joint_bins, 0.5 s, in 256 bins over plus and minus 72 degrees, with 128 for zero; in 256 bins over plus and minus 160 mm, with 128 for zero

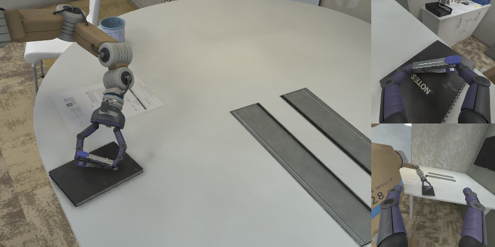R joints 46 37 5 130 -72 32 173, 289 -110 381, -3 100 -7, 99 4 14, 126, tips 0 -74 146, 0 74 147. L joints 120 129 -127 108 -52 27 133, 264 455 47, 65 -55 -53, -58 -80 11, 85, tips 0 54 146, 0 -47 146. Torso joints 724. Camera 1267 171 984, -69 38 -62, 47 88 2

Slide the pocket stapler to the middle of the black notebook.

128 128 128 128 128 128 128 255 128 128 128 128 128 128 128 128 126 128 129 128 128 141 128 128 128 128 128 128 128
